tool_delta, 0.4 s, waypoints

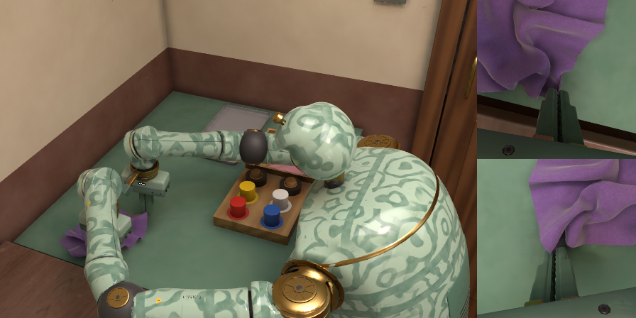R -260 920 1031, -8 100 1, -98 -8 20, 2. L -327 921 883, -7 100 3, 92 7 -39, 2. Base. Camera 955, -2 59 80, 100 3 0

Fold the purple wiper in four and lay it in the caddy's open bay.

R477502436484488524498 L510494436518500500499 B500500500
